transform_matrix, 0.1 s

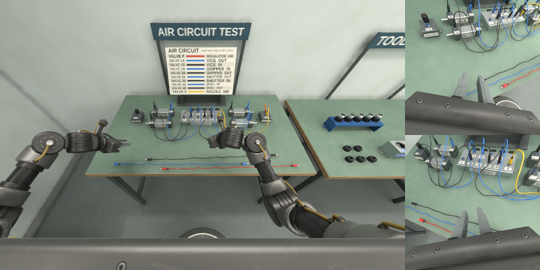R 578 -49 170, 56 32 -76, 50 -87 0, 22. L 552 385 175, 56 -34 -76, -52 -86 0, 22. Base. Head 0 52. Camera 121 0 775, 62 0 -78, 0 -100 0
right matrix: 0.665 0.496 0.558 0.578 0.377 -0.868 0.322 -0.049 0.645 -0.004 -0.765 0.170; gripper: 0.022
left matrix: 0.651 -0.518 0.555 0.552 -0.393 -0.856 -0.337 0.385 0.649 0.002 -0.760 0.175; gripper: 0.022
base: 0.000 0.000 0.000
head: 0.001 0.901

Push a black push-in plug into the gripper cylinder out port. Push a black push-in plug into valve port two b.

right matrix: 0.667 0.496 0.556 0.581 0.377 -0.868 0.322 -0.049 0.642 -0.005 -0.767 0.168
left matrix: 0.653 -0.518 0.552 0.555 -0.393 -0.856 -0.337 0.386 0.647 0.003 -0.762 0.173
base: -0.022 0.000 0.001
